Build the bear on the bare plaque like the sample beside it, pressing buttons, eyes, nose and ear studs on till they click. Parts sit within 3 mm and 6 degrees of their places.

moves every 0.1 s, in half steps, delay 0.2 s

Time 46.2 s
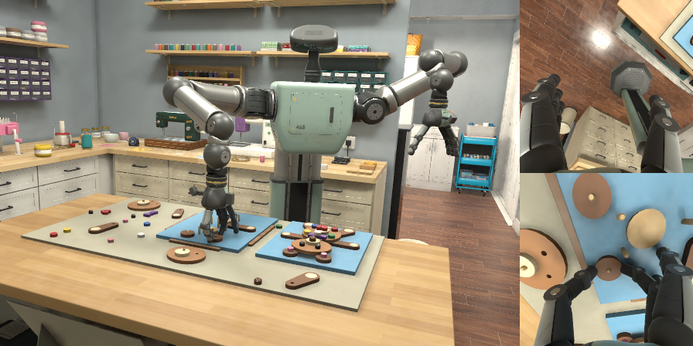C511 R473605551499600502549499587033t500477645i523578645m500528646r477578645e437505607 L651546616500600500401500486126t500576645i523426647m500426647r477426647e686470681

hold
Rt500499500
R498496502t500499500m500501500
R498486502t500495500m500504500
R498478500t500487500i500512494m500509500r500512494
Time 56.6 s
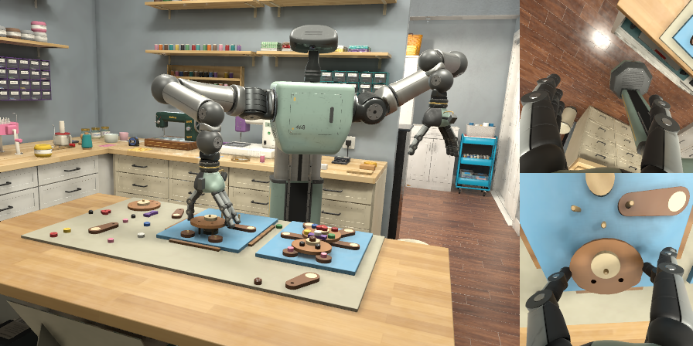C511 R467599566500600501593501463105t500438645i523585643m500560646r477588641e425504621 L651546616500600500401500486126t500576645i523426647m500426647r477426647e686470681

R500504502
R500506502
R500508502
R500508502
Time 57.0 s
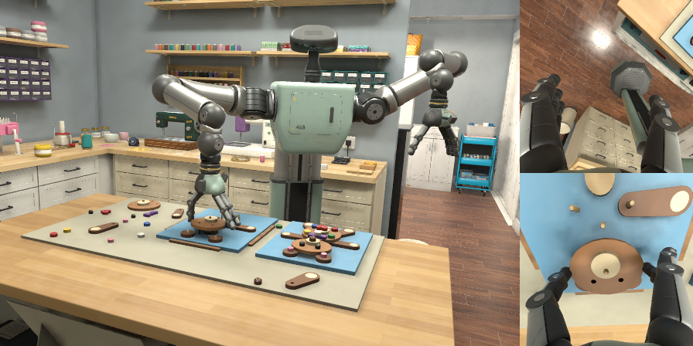C511 R467600566499600501593501463105t500438645i523585643m500560646r477588641e425504620 L651546616500600500401500486126t500576645i523426647m500426647r477426647e686470681

R500508502
R500508502
R500508502
R500506502
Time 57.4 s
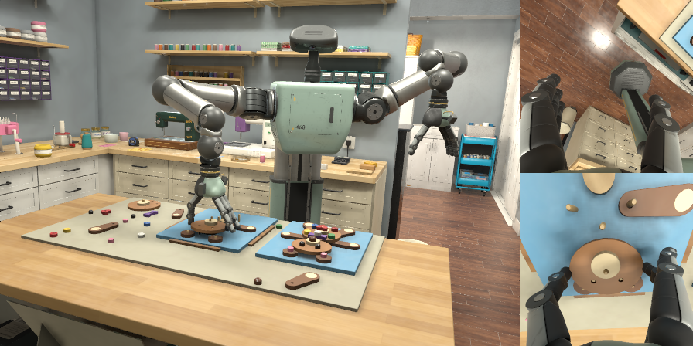C511 R467602566499600501593501463105t500438645i523585643m500560646r477588641e426505620 L651546616500600500401500486126t500576645i523426647m500426647r477426647e686470681

R500504502
hold
hold
hold
